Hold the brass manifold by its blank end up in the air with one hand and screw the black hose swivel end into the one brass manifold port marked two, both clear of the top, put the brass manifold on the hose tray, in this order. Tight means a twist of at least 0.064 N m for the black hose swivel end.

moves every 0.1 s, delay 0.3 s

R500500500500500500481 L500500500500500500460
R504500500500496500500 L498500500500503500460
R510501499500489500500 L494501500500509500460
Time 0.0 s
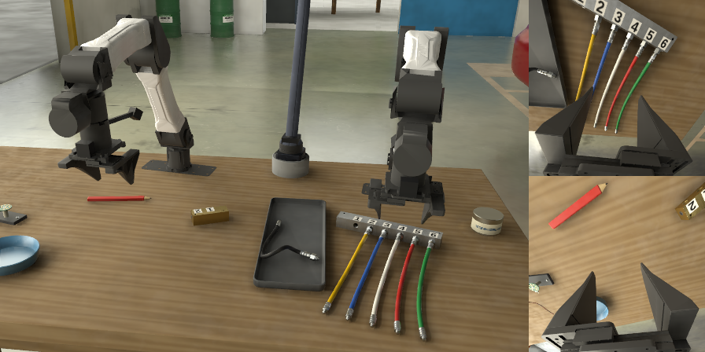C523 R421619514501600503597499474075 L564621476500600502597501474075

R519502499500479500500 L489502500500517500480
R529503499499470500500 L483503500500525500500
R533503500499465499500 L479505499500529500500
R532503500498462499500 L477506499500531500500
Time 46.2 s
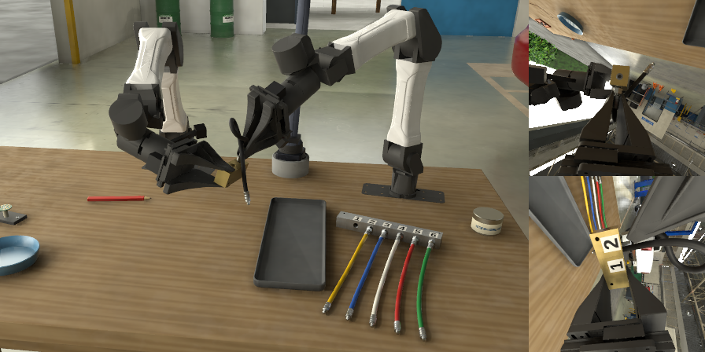C523 R486600477586530459532405499030 L488593488426540446565522428011

L501502503485550501500
L502502502489539501500
L502501501494527500500
L502501501498514500500
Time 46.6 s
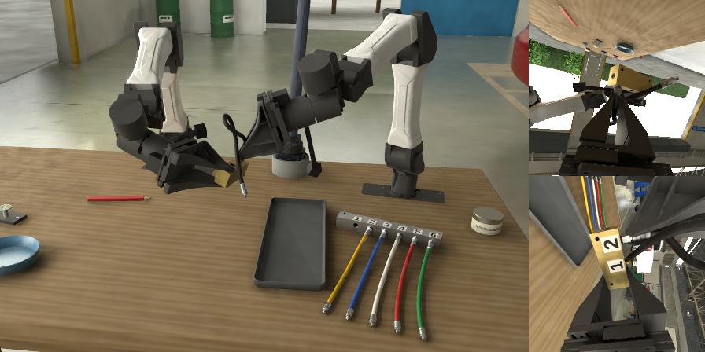C523 R486600477586530459532405499030 L487593489405532504495499400011

L502501501500506500500
hold
hold
L500500500500500500500
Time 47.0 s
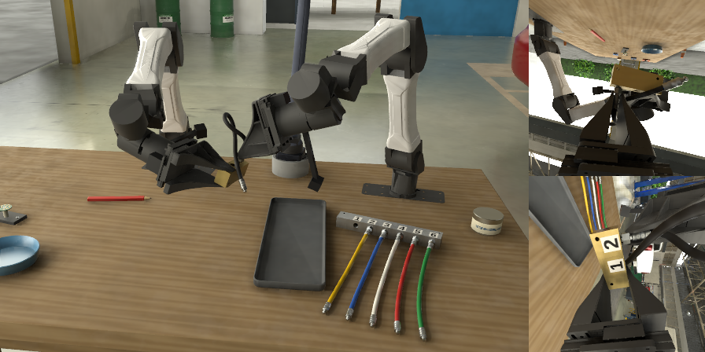C523 R486600477586530459532405499030 L487594489410532531464489407011

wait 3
L500501499502496500514
L500501499504491499500
L500501496508478499500
L499499495510465499500
L498498497514451499500
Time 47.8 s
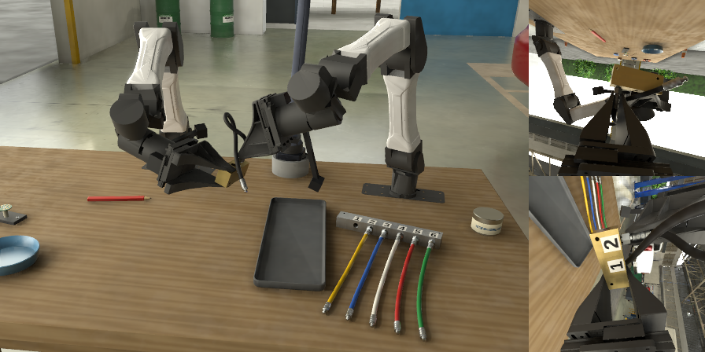C523 R486600477586530460532405499030 L487594490411532531464490407020

L498497497516443500500
L500498496518440500500
L502499495518438500500
L503499495518437499500
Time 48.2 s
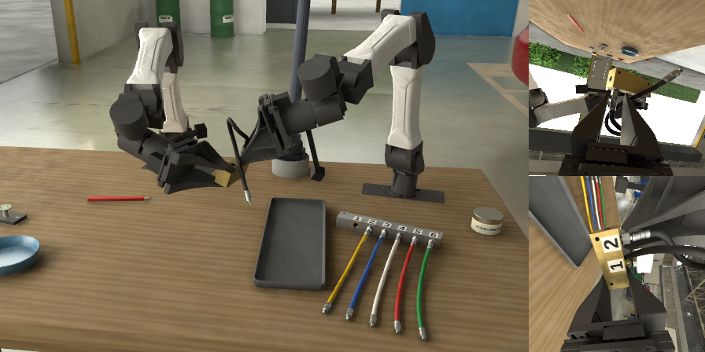C523 R486600477586530460532405499030 L487594489406534497505504400025

L505498496518438498500
L506498497517442498500
L505498497514448498500
L504499498510460498500
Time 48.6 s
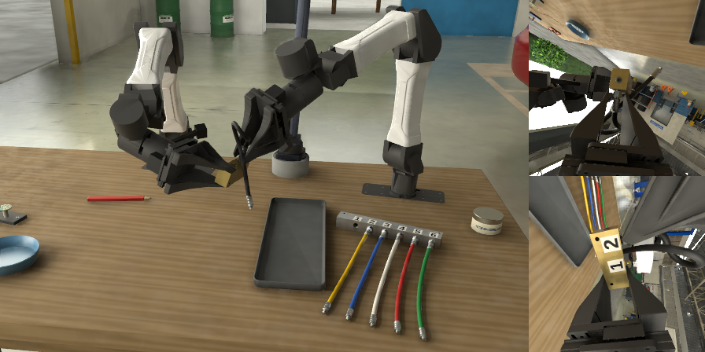C523 R486600477586530460532405499030 L487595488433543440573525437025

L504500498507472498484
L504501498503488498500
L500500497498502500500
L498500497492520501496
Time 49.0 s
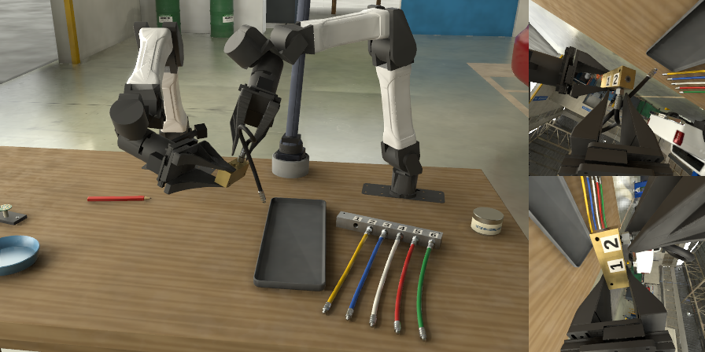C523 R486600477586530460532405499030 L488594488482559421595531501025

L497500497488535502500
L497501498484549502500
L496501499481558502500
L497501500480562502500
